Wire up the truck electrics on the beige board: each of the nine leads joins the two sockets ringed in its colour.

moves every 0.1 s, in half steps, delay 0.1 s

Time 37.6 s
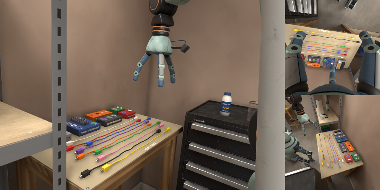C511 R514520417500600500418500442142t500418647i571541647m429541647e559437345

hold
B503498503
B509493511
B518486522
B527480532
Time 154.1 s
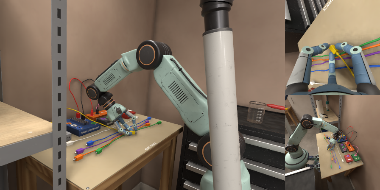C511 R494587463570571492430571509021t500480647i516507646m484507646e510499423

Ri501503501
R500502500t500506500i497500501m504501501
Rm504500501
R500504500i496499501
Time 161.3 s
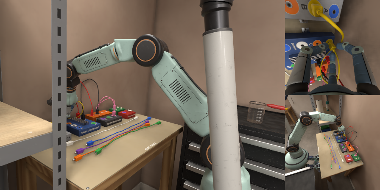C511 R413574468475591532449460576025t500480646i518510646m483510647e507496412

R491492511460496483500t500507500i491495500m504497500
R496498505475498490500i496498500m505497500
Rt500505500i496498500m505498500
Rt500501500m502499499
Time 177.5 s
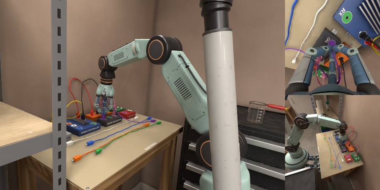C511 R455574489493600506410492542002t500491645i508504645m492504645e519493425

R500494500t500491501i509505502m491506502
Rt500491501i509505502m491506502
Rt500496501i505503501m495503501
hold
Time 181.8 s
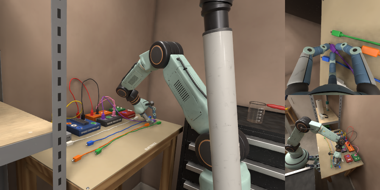C511 R522587512565571527434571473016t500485647i514508647m486508647e522497433

Rt500509495i488494494m512494494
Rt500513494i483491491m517491491
Rt500512494i482491489m518491489
Ri482492489
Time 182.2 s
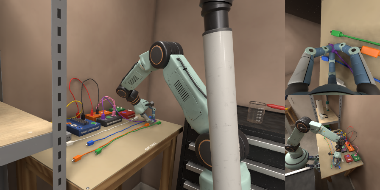C511 R522587512565571527434571473008t500492643i513504646m487505645e522497433

hold
Rm518492490
hold
hold
R500498500
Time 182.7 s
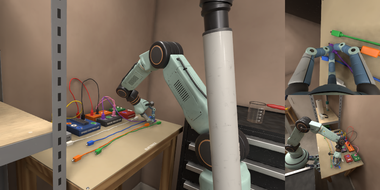C511 R522587512565571527435571473006t500493643i512504645m488504645e522497433

R500490500
R499472502499500502500
R495458503497502503500
R491452505495508516500
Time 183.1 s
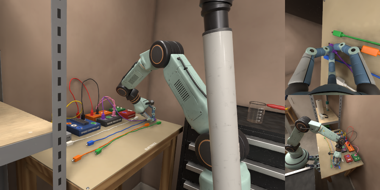C511 R522584513565571527434570473006t500493643i512504645m488504645e523496432

R485452509487512531500
R480456515486518543500
R472462518485520550500
R468472520485520553500
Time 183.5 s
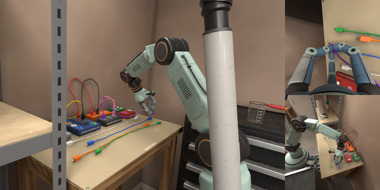C511 R518574514551585516419553475006t500493643i512504645m488504645e527493432

R466480519488520552500
R466486519490522554500
R466490519491522555500
R466494519496522556500
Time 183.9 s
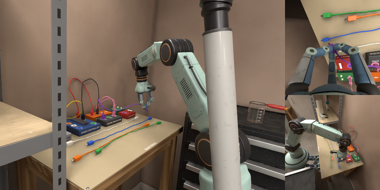C511 R509570518515599503402515486006t500493643i512504645m488504645e533494437

R465496518498522556500
R463500516498520556500
R460504517500520557500
R457508514503522554500
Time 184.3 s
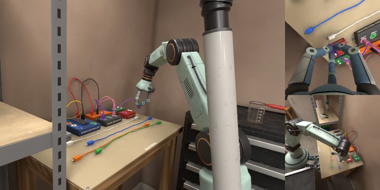C511 R500568522474597501403474501006t500493643i512504645m488504645e539493438

R456512510505520551500
R451518509504516539500
R448522509504512527500
R454520506
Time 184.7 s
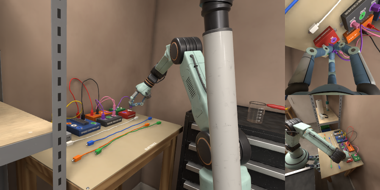C511 R489570525443581509420442513006t500493643i512504645m488504645e541492438

R465512505
R479506504
R490504500500500503500
hold
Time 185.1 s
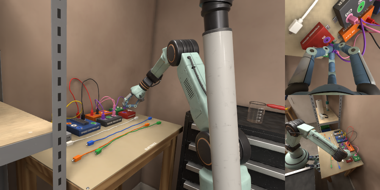C511 R481573526439578511423438514006t500493643i512504645m488504645e539494440

R500500500500500500500
hold
hold
hold
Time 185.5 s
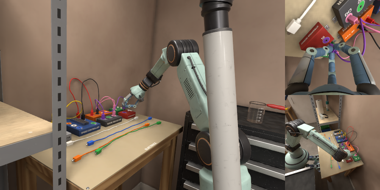C511 R481573526438578511424437514006t500493643i512504645m488504645e539494440

R504504498501500498500
R507508495503500497500
R507510495
R503510497
R500510500
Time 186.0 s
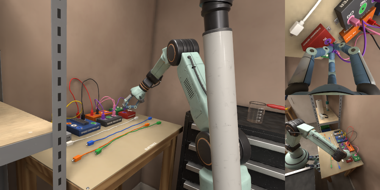C511 R482574526439578512423438513006t500493643i512504645m488504645e539493439

R500510500
R500508500
R499508502
R497512500
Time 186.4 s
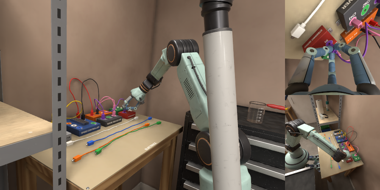C511 R482576526439578512423438513006t500493643i512504645m488504645e539494439

R497512500
hold
Rt500507496i482492489
hold
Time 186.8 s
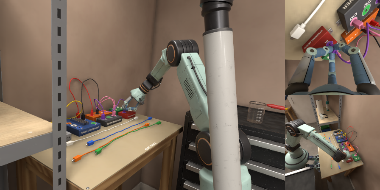C511 R482577526439578513423437513006t500493643i512504645m488505645e538494440

hold
R500504500t500504498i490496495m509496495
R500500500t500501500i499500500m501500500
Rt500498500i502501500m498501500
Rt500496500i503502500m497502500
Rt500492501i504503500m496503500
Rt500490502i505505500m496504500
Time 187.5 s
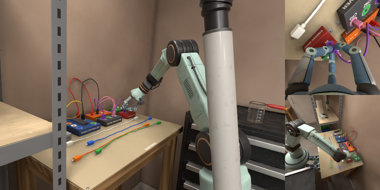C511 R482577526439578512423438513011t500491643i514506646m486506646e538494440

Rt500492503i502504501m497503501
R500498500500500497500t500495502m499502501
R496492499497500482500
R490484500496502463500t500498500
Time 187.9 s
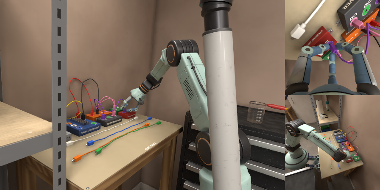C511 R482577526440579512422438513024t500481646i518510646m482509646e538494440

R486480501495502447500t500499500
R485480503494502438500t500504500i496497500m505498500
R483486505495502439500
R486492504495502449500t500509501i496497500m505497500
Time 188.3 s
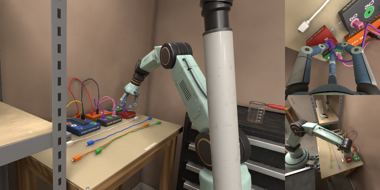C511 R480573526477597509404476516021t500482646i516509647m484509647e528501443

R493496502497502469500t500504501i495498500m505497500
Rt500505500i495498500m505497500
Rt500502499i498499499m502499499
Rt500507497i493496496m508496496
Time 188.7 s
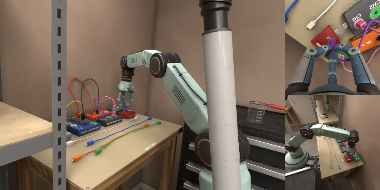C511 R479572526496600507402495517010t500488647i512507647m489506647e524507445

R500502500t500501500i498499500m501499500
R503502500
R504504498t500503499i497498499m504498498
R503508500t500506497i494496496m507496496
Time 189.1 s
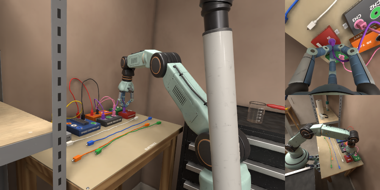C511 R480572526496600507402494517005t500490647i509505646m491505647e524506445

R502512501t500507497i493496496m509495495
R502516501t500505498i495497497m506496497
R502522501
R500528503m507496497
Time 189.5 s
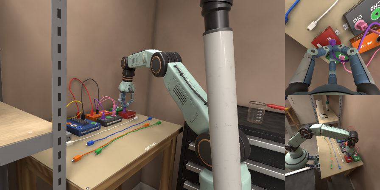C511 R480573526495600507402494517002t500491646i508505645m492504646e524506445

R499532504m506497497
R497528503
R499520502
R500512500t500507497i493496498m508496497
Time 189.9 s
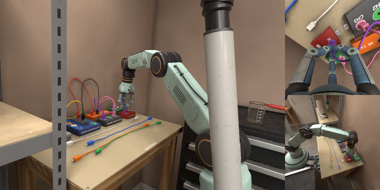C511 R480574526495600508402494517002t500491646i508504644m492504645e524506445

R500504500t500508496i492495496m510495495
R500496500m509495495
R500494500t500503497i496498497m505497496
R500492500t500495499i503502500m497502499
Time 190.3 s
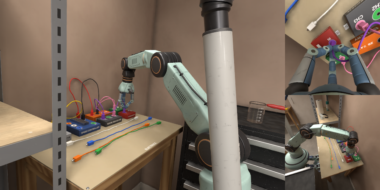C511 R480574526496600507402494517002t500491646i508504645m492504646e524506445

Rt500490501i508505502m492505501
Rt500489501i509505502m491506501
Rt500493501
Ri503502501m497502501
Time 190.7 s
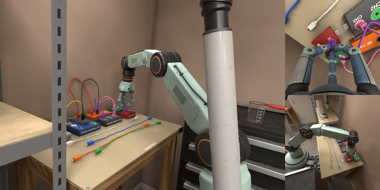C511 R480573526496600507402494517016t500483646i514508646m487508646e524506445

Ri501501500
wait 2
R500496500
R501488498
R506474489
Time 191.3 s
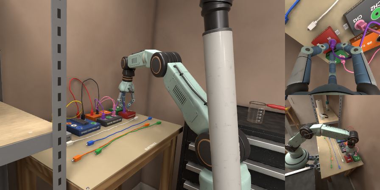C511 R480572526496600507402494517023t500480647i517510647m483510647e524506445

R510462475500502500500
R508458449498512496500
R501462423498524490500
R489474403494534485500
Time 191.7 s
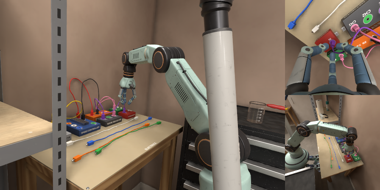C511 R482565520497600507402495521023t500480647i517510647m483510647e526500440

R484484394491542482500
R480494395488548483500
R477500399486550483500
R476504400483552483500
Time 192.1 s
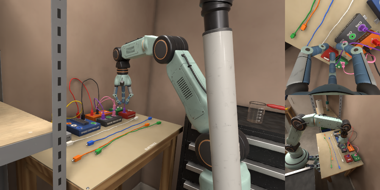C511 R479561498510600501413508549023t500480647i517510647m483510647e525492428

R476506403481554482500
R476508406480554484500
R475512407479554488500
R477512409476556491500
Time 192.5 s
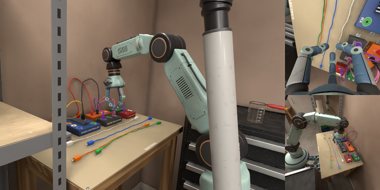C511 R474562476519597483440525576023t500480647i517510647m483510647e522492424

R478512410475556493500
R478514410474556494500
R477516409474556497500
R477516409474554500500
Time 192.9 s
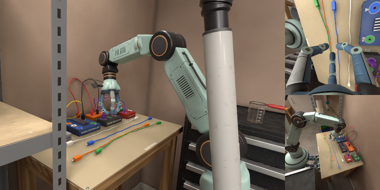C511 R469565456513591460477542588023t500480647i517510647m483510647e522490421

R476516406476554501500
R478518404476554504500
R478522404477552507500
R477526401478550508500
